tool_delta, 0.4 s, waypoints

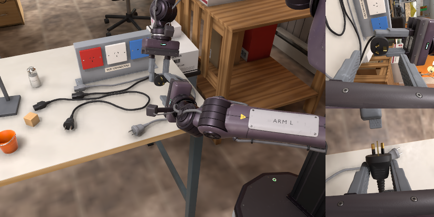R -21 558 804, -9 86 -50, -93 -25 -25, 32. L 4 541 734, -31 21 93, 18 -94 27, 62. Camera 744, -1 65 76, 100 1 0

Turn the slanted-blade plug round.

R500499500500500500468 L502500559499500496490
